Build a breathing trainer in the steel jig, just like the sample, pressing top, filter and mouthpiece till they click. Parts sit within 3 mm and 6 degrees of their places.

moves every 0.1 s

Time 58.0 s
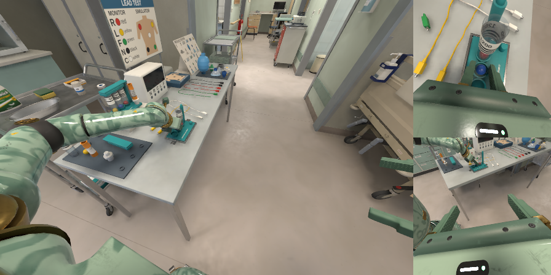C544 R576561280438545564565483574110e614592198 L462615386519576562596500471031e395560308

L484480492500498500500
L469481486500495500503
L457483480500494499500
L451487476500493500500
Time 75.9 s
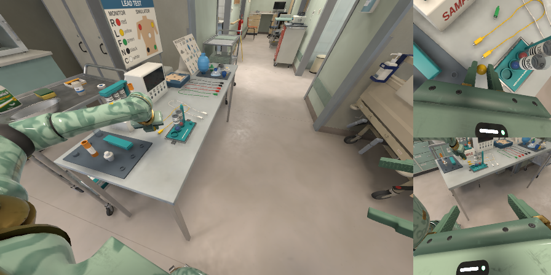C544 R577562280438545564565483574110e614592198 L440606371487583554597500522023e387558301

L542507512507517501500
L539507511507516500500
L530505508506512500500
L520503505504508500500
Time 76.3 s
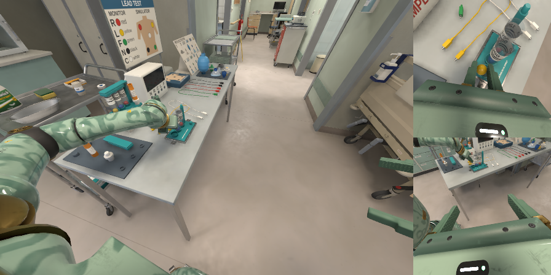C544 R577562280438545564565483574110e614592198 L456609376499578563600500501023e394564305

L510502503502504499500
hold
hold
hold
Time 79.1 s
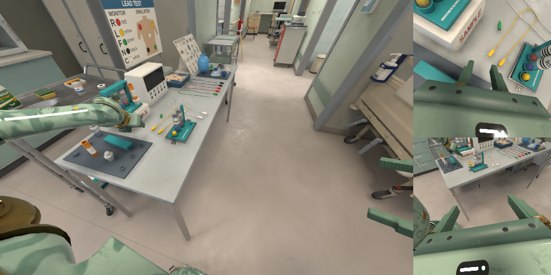C544 R577562281438545564565483574110e614592198 L417602372497576564600500504038e373541283

L443490493500497500503
L443489493500497500500
L443489493e495475476
L444489493500498500500e496479476
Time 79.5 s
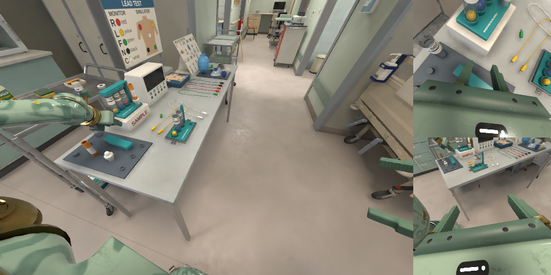C544 R577562281438545564565483574110e614592198 L394598369495577564600500507041e369528272

L445489493500497500503e498482481
L448490493499497500500
L453491494499497500500
L465493496
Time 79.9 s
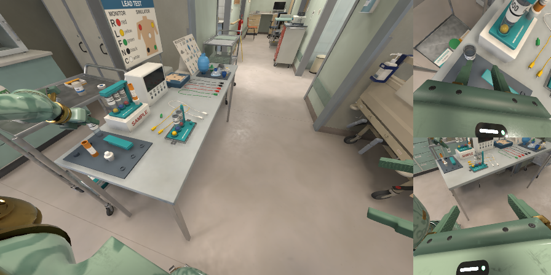C544 R577562281438545564565483574110e614592198 L372594366493577564599500512044e369521266

L477496497
L489498498
hold
L500499500
hold
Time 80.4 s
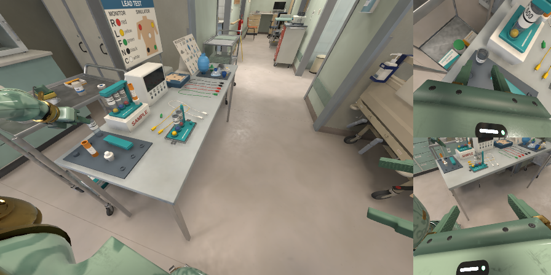C544 R577562281438545564565483574110e614592198 L366593366492577564599500512044e369520264

hold
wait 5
L500505503
L499510508
L498517513
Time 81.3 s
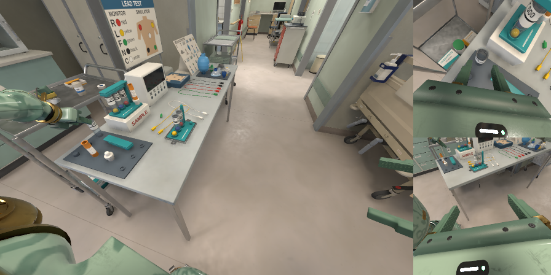C544 R577562281438545564565483574110e614592199 L365595367492577564599500512044e369522266

L498521516
L498522517
L498521516
L498518513
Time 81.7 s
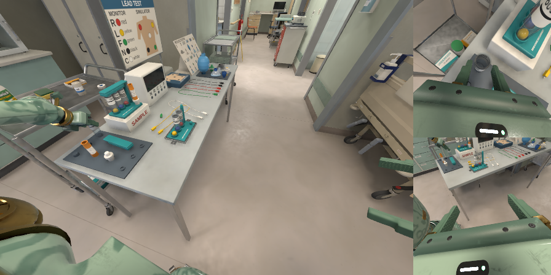C544 R577562281438545564565483574110e614592198 L365604374493577563599500512044e370530274

L498513510
L499506505
hold
L499499500
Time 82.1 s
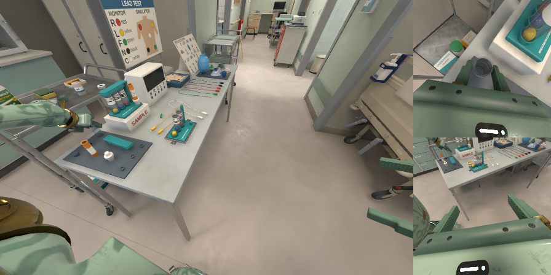C544 R577562281438545564565483574110e614592198 L364608377492577564599500512044e370534276

hold
L500500500
hold
L500500499
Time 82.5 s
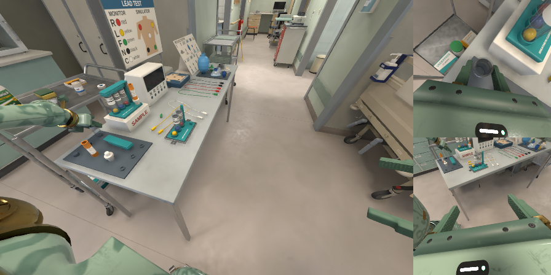C544 R577562281438545564565483574110e614592198 L364608377492577564599500512044e370534277

L499500499
L499500499501500500460
L499500499501500500460
L500500500500500500469
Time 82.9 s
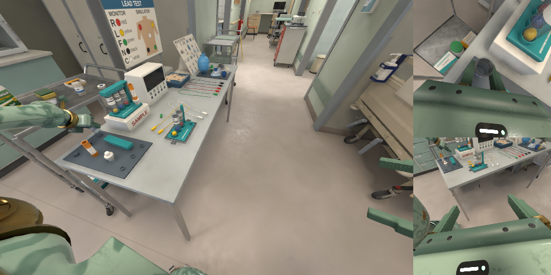C544 R577562281438545564565483574110e614592198 L364608377492576564599500512031e370534276

L500500500
L500496500
L500489500
L505478498
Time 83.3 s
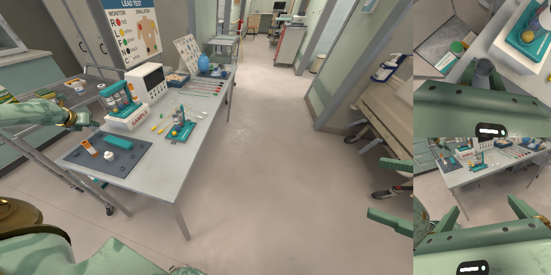C544 R577562281438545564565483574110e614592198 L364605377492576564599500512031e370533276

L513468495
L526470492501500500500
L541482488502500500500e498489488
L551494485503500501500e498496491
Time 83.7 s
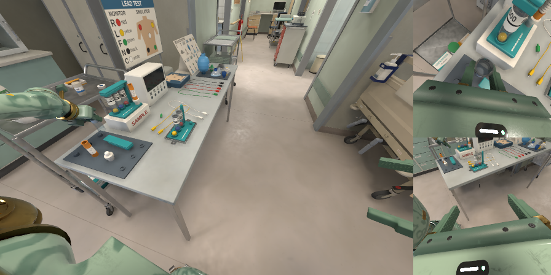C544 R577562281438545564565483574110e614592198 L377595373492575566599500512031e369527271

L554498485503500500500
L556499485503500500500
L556499485503501500500
L555499484503501500500
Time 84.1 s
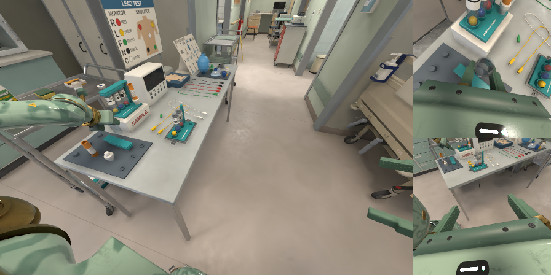C544 R576562280438545564565483574110e614592198 L400595367491572569599501512031e369528271

L555500484503500500500
L555499486503500500500
L556499490
L557499495502500500500
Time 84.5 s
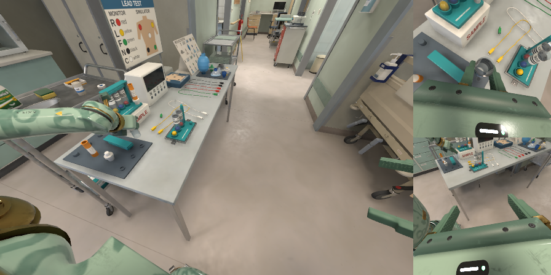C544 R577562281438545564565483574110e614592199 L424595361491570571599501512031e371536279

L557500502503500500500
L556500510504501500500e528545541
L554499517503501500500e537542542
L551500520503500500500e540537538
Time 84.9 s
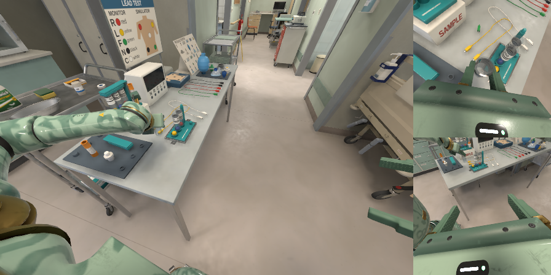C544 R576562280438545564565483574110e614592198 L447595367492567574599500511031e382554296

L546503519503500500500
L534508514
L518512507
L506512502
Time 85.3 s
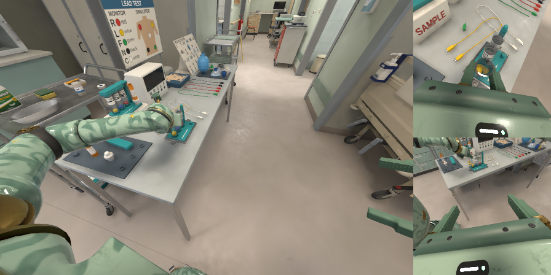C544 R577562281438545564565483574110e614592198 L459599372491566575599500511031e395565306

hold
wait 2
L499500500
hold
L499501502
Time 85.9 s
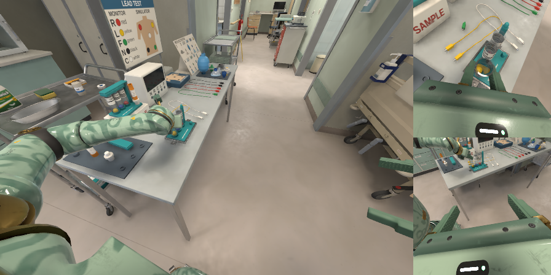C544 R577562281438545564565483574110e614592198 L459600372492566575599500511031e396566306

L499501504
L500502505
L500502505
L500502504
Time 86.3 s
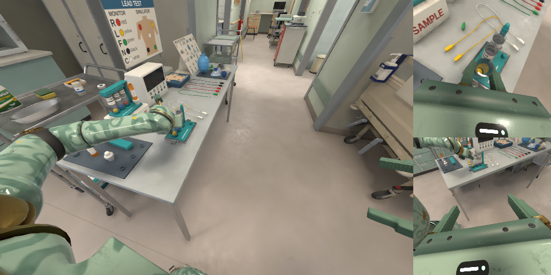C544 R577562281438545564565483574110e614592198 L459601374492566575599500511031e396566306

L499502504
L499503503
L500504502
L500505501
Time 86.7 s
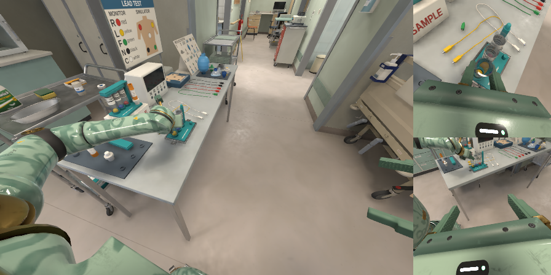C544 R577562281438545564565483574110e614592198 L459602376492566575599500511031e396566306

L500505500
L500505500
L500504500
L500502499
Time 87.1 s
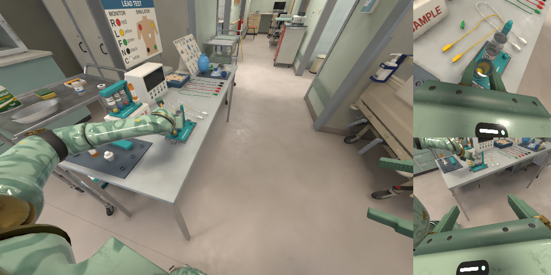C544 R577562281438545564565483574110e614592199 L459604376492565575599500511031e397567306

L500503497
L500503497
L500503497
L500503498
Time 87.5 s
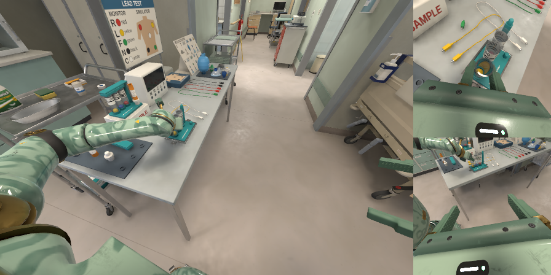C544 R577562281438545564565483574110e614592198 L459605375491565575599500511031e396567306

L500504499499500500500
L500505500496500500500
L500502503494500499500
L500502503493500499500
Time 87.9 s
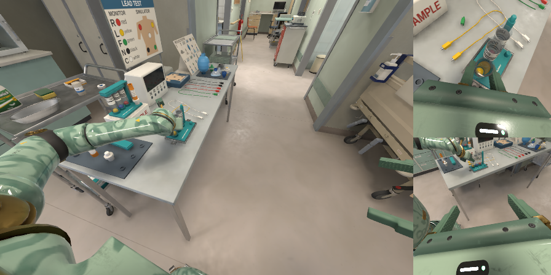C544 R577562281438545564565483574110e614592198 L459606376492569572599500511031e397567306

L500503504493500499500
L500504504493500499500
L500505504494500499500
hold
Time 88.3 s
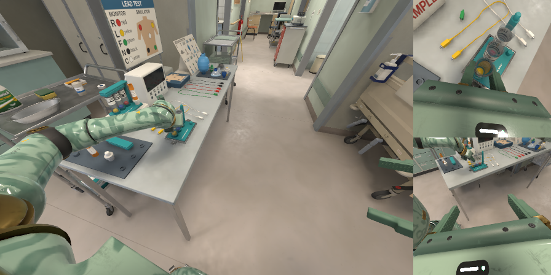C544 R577562281438545564565483574110e614592199 L459607377492576565599500511031e398566308

L500504501499500500500
L500500500
hold
hold
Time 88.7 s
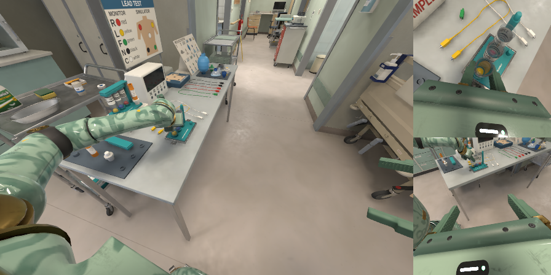C544 R577562281438545564565483574110e614592198 L459607377492577564599500511031e399566308

hold
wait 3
L500499499502500500500
L500498498504500500500
L500499500501500500500
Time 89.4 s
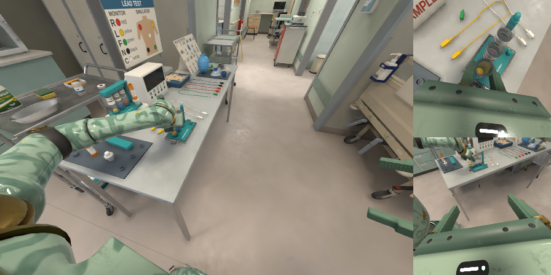C544 R577562281438545564565483574110e614592198 L459607377492575566599500511031e398566308

L500501502497500500500
L500503503494500499500
hold
hold
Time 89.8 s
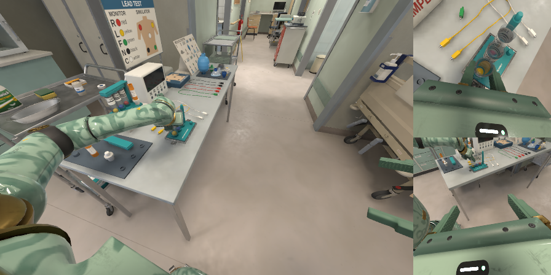C544 R577562281438545564565483574110e614592199 L459607378493578562599500511031e399566309

L500502500
hold
L500500500500500500500
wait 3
L500500500500500500510
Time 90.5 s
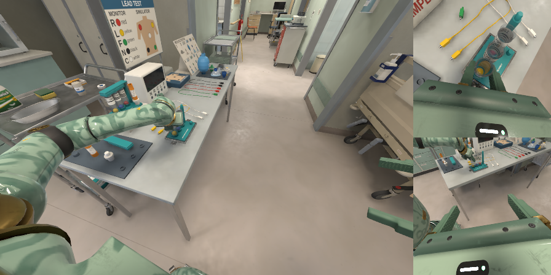C544 R577562281438545564565483574110e614592198 L459607378493578562599500511036e399566309

L500500500500500500508
hold
L499495499
L499488499
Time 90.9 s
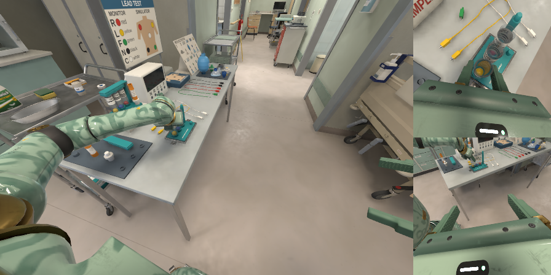C544 R577562281438545564565483574110e614592198 L459606378493578562599500511039e399566308

L500475499
L500461498
L495451496499497500500
L487449493499493500503
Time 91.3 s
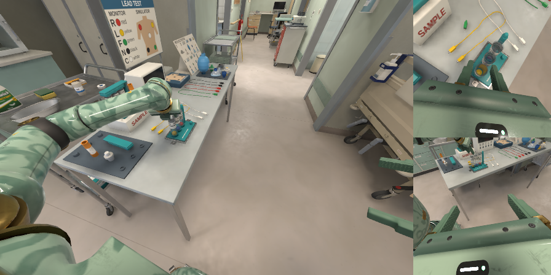C544 R577562281438545564565483574110e614592198 L457589376491578561599500514039e398561310

L477463492500488500500
L468486490500484501500
L463505490500481501500
L461514490500480501500
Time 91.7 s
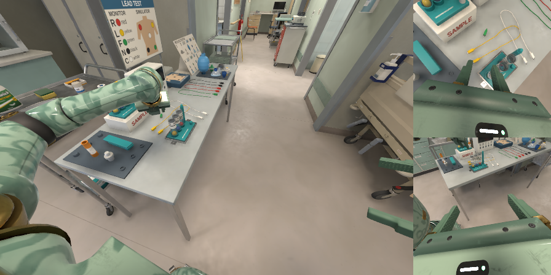C544 R577562281438545564565483574110e614592198 L444585372477578558593500536042e394555308

L461518490500480501500
L462519489500481501503
L462518489500481501500
L462518489500480500500
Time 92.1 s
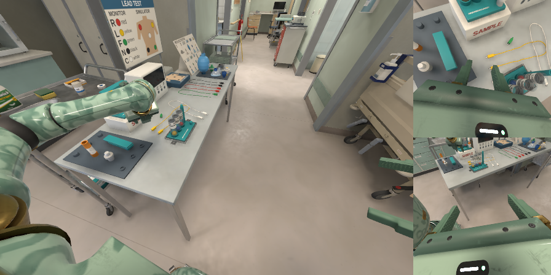C544 R577562281438545564565483574110e614592198 L428593368461578549579501561045e389554303

L462518489500480500500
L462518489500481501503
L463517489500481501500
L464518488499481501500
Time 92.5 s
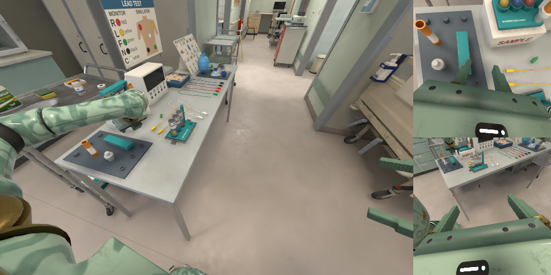C544 R577562281438545564565483574110e614592198 L412600363448578536559502581048e384553299

L465517489500482501500
L467515490500483500500
L474511492500486500500
L483508494500491500500
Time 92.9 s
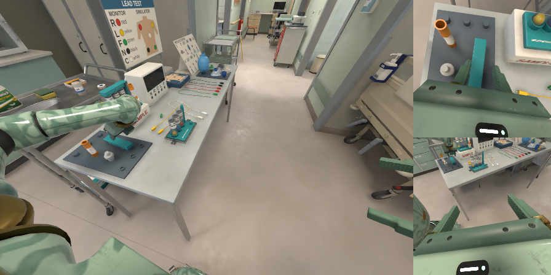C544 R577562281438545564565483574110e614592198 L400606359441578523539502592048e382553296

L492504496500495501500
L497501498
L500500500500500500500
hold
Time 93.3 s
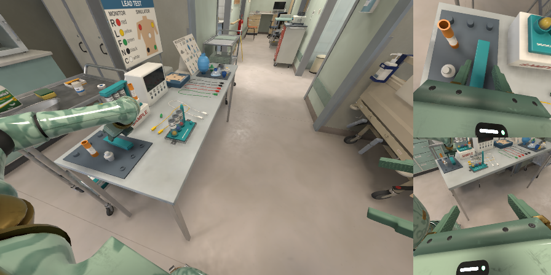C544 R577562281438545564565483574110e614592198 L399607359440577522537502593048e382553296

hold
L497506500501500500500
L495513501502500499500
L492520501
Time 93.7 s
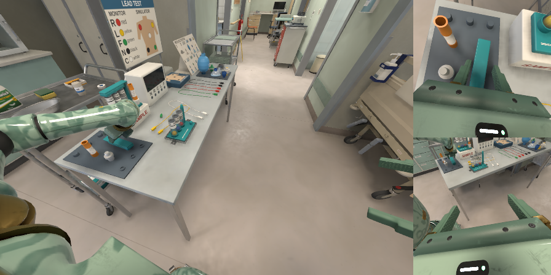C544 R577562281438545564565483574110e614592198 L398611359441577523537500593048e381553295

L490524502501499500500
L491522501
L493517501
L497509500
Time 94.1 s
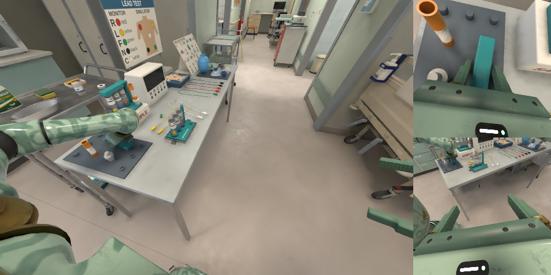C544 R577562281438545564565483574110e614592198 L394620360440577523536500593048e381555295

hold
hold
hold
L499499499500500500460
L499499499500500500460
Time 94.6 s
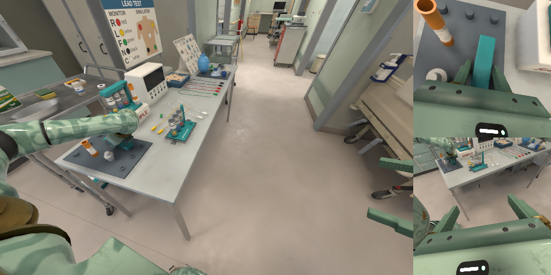C544 R577562281438545564565483574110e614592198 L394620360440577523536500593039e381555295

L500500500500500500461
hold
L500499500
L500492500
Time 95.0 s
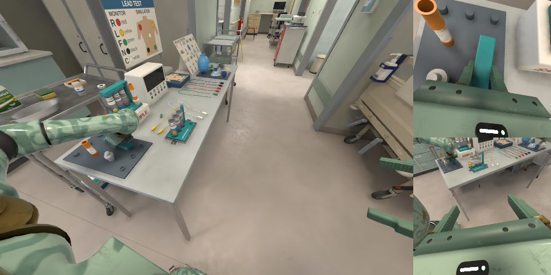C544 R577562281438545564565483574110e614592198 L394620360440577523536500593035e381555295

L500483500
L501469500
L504458501500502500500
L511453505500507501500
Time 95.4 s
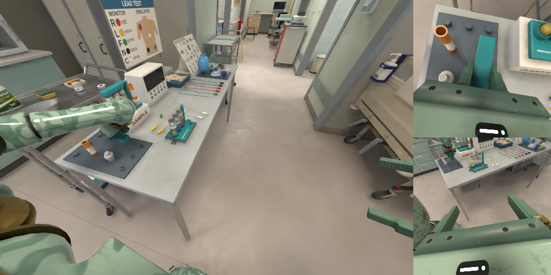C544 R577562281438545564565483574110e614592198 L395606360441577525539500592035e380552294

L520456508500512501500
L527468511500515500500
L531482513500517500500
L533492514500519500500
